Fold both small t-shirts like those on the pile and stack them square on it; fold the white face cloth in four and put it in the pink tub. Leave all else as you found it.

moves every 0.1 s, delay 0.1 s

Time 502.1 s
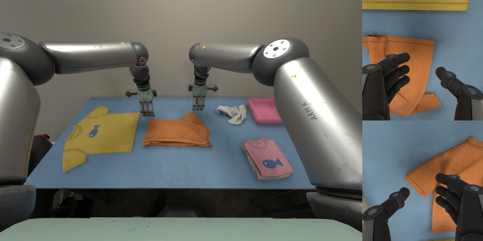C549 R521617387500600500500500400044t500468645i523530647m500530647r477530647e553526319 L455617374500600500500500600045t500532645i523470647m500469647r477470647e414523314 E500549

R509499486 L510499487 B512509501
R509499486 L509499487 B512509500
R509498487 L509499488 B511508500
R508499489 L508499489 B510507500
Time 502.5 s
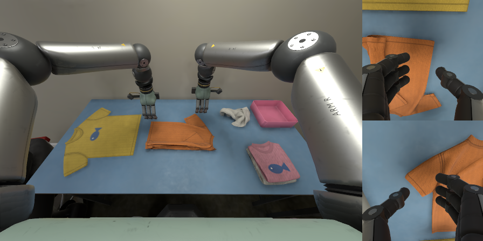C549 R525617381500600500500500400044t500468645i523530647m500530647r477530647e562523318 L459616369500600500500500600045t500532645i523470647m500469647r477470647e412523314 E500549

R507500490 L507499490 B508506500
R506499491 L505499492 B507505500
R505499493 L504499493 B506504500
R503499496 L502499495 B503503500
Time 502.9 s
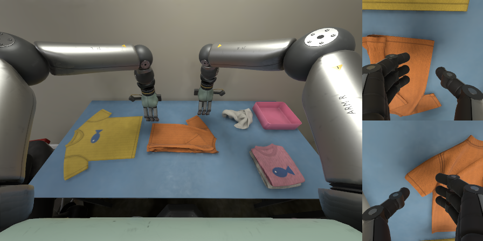C549 R527617378500600500500500400044t500468645i523530647m500530647r477530647e568522317 L461616365500600500500500600045t500532645i523470647m500469647r477470647e411523314 E500549

hold
L501499498
hold
hold
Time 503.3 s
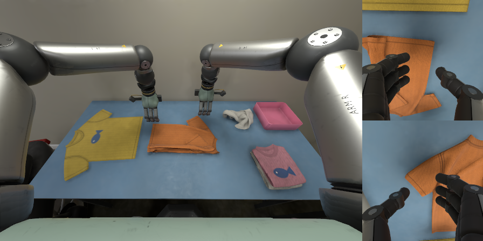C549 R528616377500600500500500400044t500468645i523530647m500530647r477530647e569522317 L462616365500600500500500600045t500532645i523470647m500469647r477470647e411523314 E500549

R500500499
hold
hold
hold
hold
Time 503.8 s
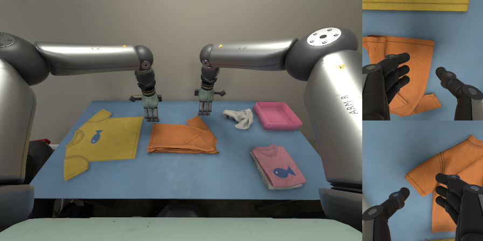C549 R528617377500600500500500400044t500468645i523530647m500530647r477530647e569522317 L462616365500600500500500600045t500532645i523470647m500469647r477470647e411523314 E500549

R499502500t500501500i500499500m500499500r500499500 L500503499t500499500i500501500m500501500r500501500
R498506502499500500500t500502500i500498500m500498500r500498500 L500507500499500500500t500498500i500502500m500502500r500502500e506501502
R497510504t500504499r500498499 L499510501t500496499i500502499
R497512505t500502500r500498500 L499512502t500493498i500504499m500503499r500504499
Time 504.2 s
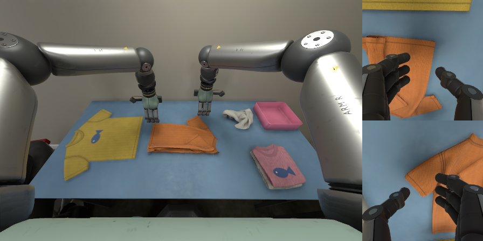C549 R527618378500600499500499400042t500469645i523529647m500529647r477529647e567523318 L462619365500600499500501600043t500531645i523471647m500470647r477471647e412523315 E500549

R496514505t500503500i500498500m500498500r500498500 L499515502499500500500t500499500i500501500m500501500r500501500
R495515506499500500500t500506499i500496499m500497499r500497499 L499516502t500497500i500502500m500502500r500502500
R495516506t500501500i500499500m500499500r500499500 L499517502t500500501i500501500m500501500
R495516506t500504499i500497499m500497499r500497499 L498517502500500500500t500499500i500501500
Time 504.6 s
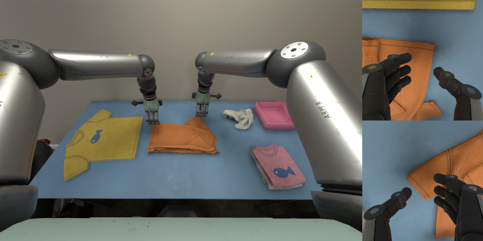C549 R525625381500600498500498400036t500473645i523527646m500527646r477527646e562528320 L461626366500600498500502600038t500528645i523473646m500472646r477473647e413526316 E500549

R496516505500500500500t500500501i500499500m500499500r500500501 L499517502499500500500t500494498i500503499m500503499r500504499
R497515504t500502500r500499500 L499516501t500498500i500502500m500503500r500502500
R498514502499500500500t500507499i500497500m500497500r500497500 L499515500t500498500i500501500m500501500
R499512500t500501500i500499500m500498500r500498500 L499512500500500500500t500494499i500503500m500502500r500503500
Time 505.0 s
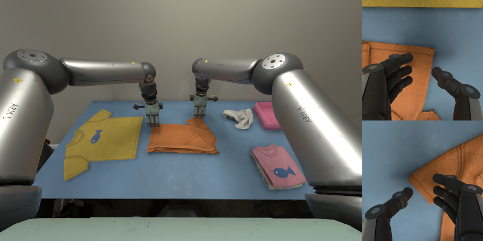C549 R523632384500600497500497400033t500474645i523525646m500526646r477526647e556534321 L460633367500600497500503600032t500525644i523475646m500475646r477476646e415531318 E500549

R499510500t500504499i500498500r500497500 L500510499t500501500i500501500m500501500r500501500
R501510499t500497500i500500501r500500501 L501510499
R501509498r500501500 L501509499t500503501r500499500
R501508498t500497501r500501500e496514501 L501508499
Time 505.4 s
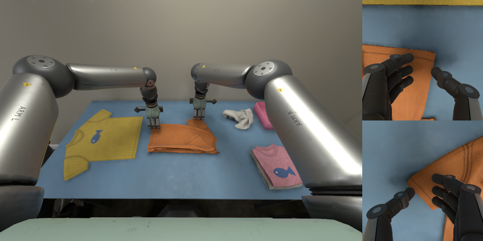C549 R523637384500600496500496400029t500477644i523524647m500524646r477524647e554538322 L460639368500600496500504600031t500524644i523476646m500476646r477477647e415535318 E500549

R501507498 L500507499
R501506498 L500505499
Ri500500499
hold
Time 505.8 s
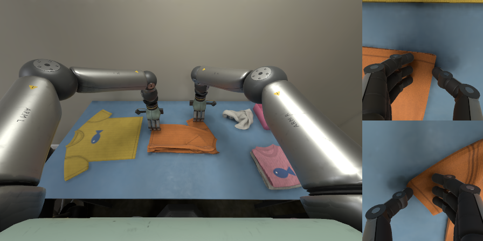C549 R523641384500600496500496400032t500474645i523524647m500524646r477524647e554542322 L460642368500600496500504600032t500526645i523476646m500476646r477476647e416537319 E500549

hold
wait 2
R500498498
L500498498
R500498498
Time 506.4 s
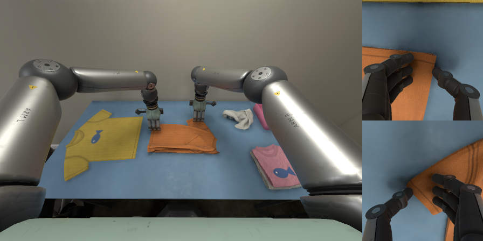C549 R523641384500600496500496400032t500474645i523524646m500524646r477524647e554542322 L460642368500600497500503600032t500526645i523476646m500476646r477476647e416537319 E500549

hold
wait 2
R501501498 L501501499
R501502498 L501502499
R501502498 L500502499
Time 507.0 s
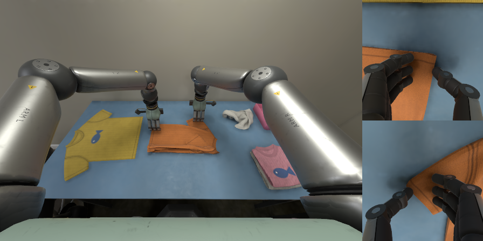C549 R523641384500600496500496400032t500474645i523524646m500524646r477524647e554542322 L460642368500600497500503600032t500526645i523476646m500476646r477476647e416537319 E500549

R500502498 L500501499
R500502498 L500501499
L500502499
R501502498 L500502498
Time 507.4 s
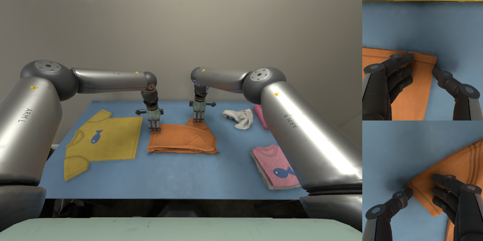C549 R523642384500600496500496400032t500474645i523524646m500524646r477524647e553543322 L460643368500600497500503600032t500526645i523476646m500476646r477476647e416538319 E500549

L500502498
L500502499
L500502499i500499501m500500501
hold
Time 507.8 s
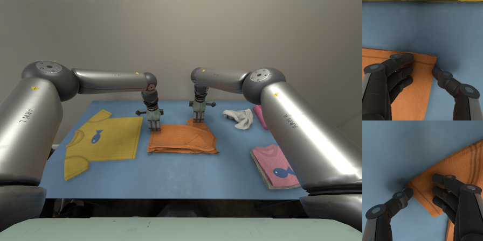C549 R523642385500600497500497400031t500475645i523524646m500524646r477524647e553543323 L460643368500600497500503600032t500525645i523476646m500476647r477476646e416538319 E500549

hold
R500502498
Rt500499500
L500503499
R501503498
Rt500502500i500497500m500498500r500496500 Lt500497500i500503500m500503500r500503500
Rt500504499i500498500m500499500r500497499 L500502499t500493498i500504499m500504499
Rt500513496i500494499m500494499r500493498 Lt500485495i500508498m500508498r500508498
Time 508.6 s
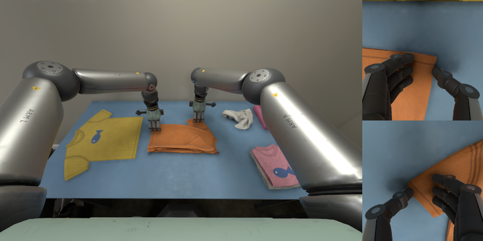C549 R523642385500600497500497400030t500475644i523523646m500523646r477523647e553544323 L460643368500600497500503600030t500525645i523477646m500477647r477477646e416538320 E500549

Rt500522492i500489497m500489497r500489496 Lt500480492i500511497m500511497r500510497
Rt500524490i500487496m500487496r500487496 L500502499500500500500t500478490i500512496m500513496r500513496
R500501498t500519492i500488497m500488497r500488497 Lt500483493i500510497m500511497r500510497
Rt500510496i500492498 L500501498t500492498i500506499m500507499r500506499
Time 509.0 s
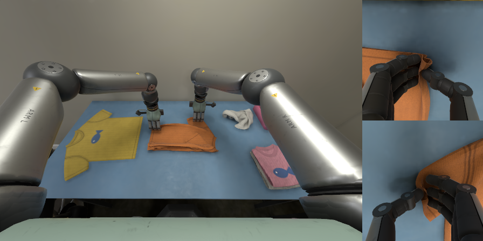C549 R523643385500600496500496400000t500495637i523513643m500513643r477512643e553544322 L460644368500600496500504600000t500505637i523489643m500488643r477488643e416538319 E500549

R500501498t500503501i500496500m500494500r500497501 Lt500499502i500502501m500505500r500502501
Rt500498503i500501502m500496500r500501502 L500501499t500503503i500498502m500503500r500498502
R501502498t500495504i500503503m500497501r500503503 L500502499t500505503i500497502m500502500r500497502
Rt500494504i500503502 L500503499t500506504i500497502m500501501r500497502
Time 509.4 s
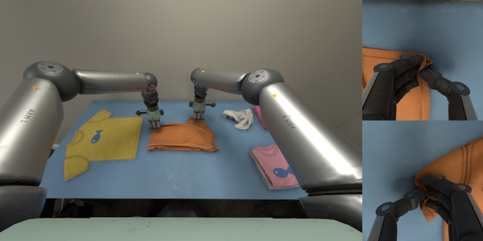C549 R523643385500600497500497400000t500496639i523508644m500513645r477508644e553544323 L460644368500600496500504600000t500505639i523491644m500488645r477491644e416539320 E500549

Rt500494504i500503502m500499501 Lt500506504i500497502r500497502
Rr500502501 Lm500500501
Rt500494503i500503501m500501501r500503501 Lt500505502i500497502m500498501r500497502
Ri500501502m500500502r500502502 Lt500503502i500499502m500500502r500499502
Rt500497502i500502501m500501501r500501501 Lt500500501i500498501m500499501r500498501
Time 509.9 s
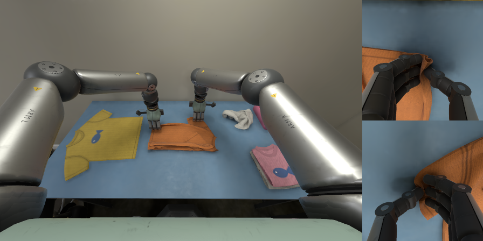C549 R523643385500600497500497400002t500492642i523510645m500512645r477510645e553544323 L460644368500600496500504600006t500511643i523490645m500488645r477490645e417539320 E500549

Rt500503500i500498500m500498500r500498500 L500503498t500492497i500501500m500502500r500501500
R501503498t500509497i500495498m500495498r500495498 L500503498t500485493i500505498m500506498r500505498
Rt500515493i500492497m500491497r500491497 L499502499t500478488i500509496m500510496r500510496
Rt500519489i500489495m500488495r500489495 Lt500480488i500510496m500511495r500510496
R500502498t500519489m500487495r500490496 L500502499t500481489m500513495
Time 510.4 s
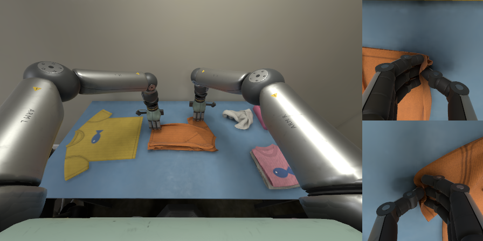C549 R523643385500600497500497400000t500494642i523506644m500511646r477506644e553544323 L460644368500600496500504600000t500506642i523494643m500489645r477494644e416538320 E500549

Rt500519489i500494498m500485495
Lm500515495r500503499
Lm500516495
Rt500518489i500499500m500483494 Lt500483490i500501500
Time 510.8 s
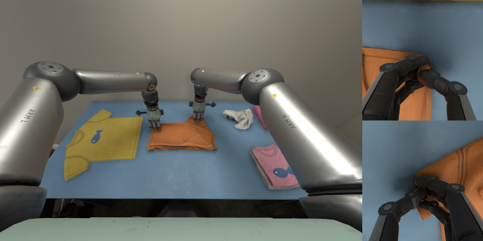C549 R523643385500600497500497400000t500497641i523498641m500513646r477498641e553544323 L460644368500600496500504600000t500503641i523501641m500487645r477500641e416538320 E500549

Ri500499500r500498500
hold
Ri500499500m500482494 Li500501500r500502500
Rt500518489r500498499 Lt500483489
R501501497i500499500 L500501498m500517494
R501498497 L500499497i500502500r500503499
R501493496 L499495496501500500500t500483489m500518494
R501488495501500500500i500499499m500480492r500498499 L499491496
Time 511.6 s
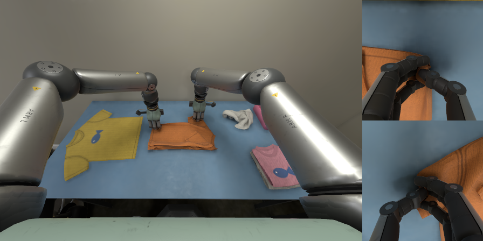C549 R523642384500600496500496400000t500500641i523496641m500515647r477496641e553544322 L460643368500600496500504600000t500502641i523502641m500486646r477501642e416538319 E500549

R502483494t500515490m500478492 L500487496t500484490
R502482494i500499500 L501485496501500500500m500520493r500502499
R501480494501501500500 L501485496i500501499
R501481494i500499500 L500485496m500521492r500502499
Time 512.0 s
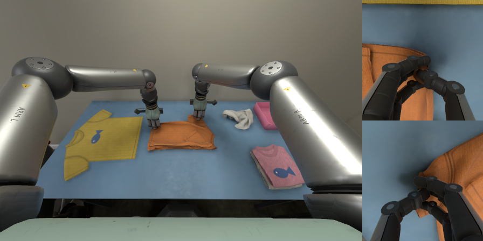C549 R523636383500600497500497400000t500502640i523495640m500516648r477495641e558538322 L460639366500600498500502600000t500498639i523504641m500484647r477502641e414535318 E500549

R502480494t500514491r500498500 L500484496501500500500t500487492m500522492
R501481494m500477491 L500485496i500501500
R501482494501500500500i500499500 L500486496r500502499
R501483494t500514491r500498499 L500487497r500503499
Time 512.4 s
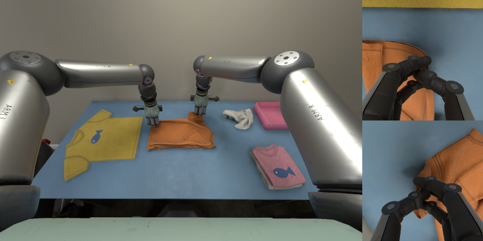C549 R523628381500600498499498400000t500503639i523495640m500516649r477495641e561532321 L460633365500600499500501600000t500497639i523504640m500484648r477503641e411531317 E500549

R501485495i500499500 L500489497501500501500t500487491i500501500m500523491
R501489496m500476491 L500491497
R501492497501500500500i500499500 L500493497t500486491i500501500
Rt500514491 L500497498
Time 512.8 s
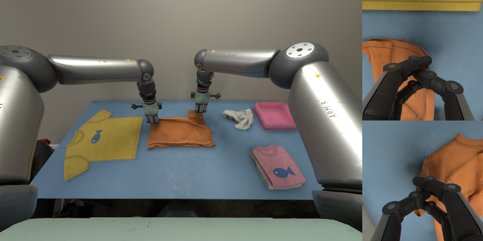C549 R524622379500600499499499400000t500504639i523494640m500517649r477494641e564528320 L460628364499600500500500600000t500497639i523505640m500484648r477504641e410529316 E500549

Rm500475490r500499500
hold
Ri500499500 Li500501500r500503499
Rt500514491r500499500
hold
